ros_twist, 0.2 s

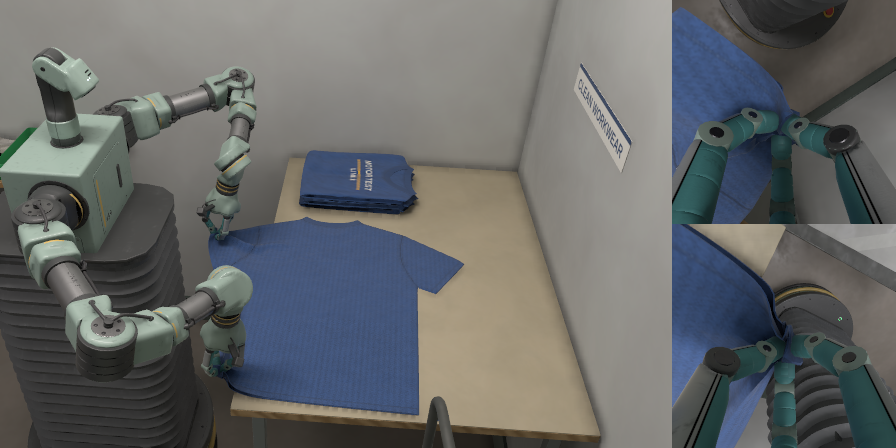R 395 -279 838, -15 0 -99, -99 1 15, 4, tips 0 -6 146, 9 7 147, -10 6 146. L 289 202 842, -25 0 -97, -97 0 25, 4, tips 0 5 147, 10 -7 146, -10 -8 147. Base. Camera 667 -1244 1936, -3 81 -58, 100 6 4

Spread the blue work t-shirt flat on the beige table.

right_twist: {linear: {x: 0.000, y: 0.000, z: 0.000}, angular: {x: 0.00, y: 0.00, z: 0.00}}
right_gripper: {position: 0.030}
right_thumb: {thumb_x: 0.000, thumb_y: 0.000, thumb_z: 0.000}
right_index: {index_x: 0.000, index_y: 0.000, index_z: 0.000}
right_middle: {middle_x: 0.000, middle_y: 0.000, middle_z: 0.000}
left_twist: {linear: {x: -0.010, y: -0.002, z: 0.004}, angular: {x: 0.02, y: 0.04, z: 0.00}}
left_gripper: {position: 0.032}
left_thumb: {thumb_x: 0.000, thumb_y: 0.000, thumb_z: 0.000}
left_index: {index_x: 0.000, index_y: 0.000, index_z: 0.000}
left_middle: {middle_x: 0.000, middle_y: 0.000, middle_z: 0.000}
cmd_vel: {linear: {x: 0.000, y: 0.000}, angular: {z: 0.00}}
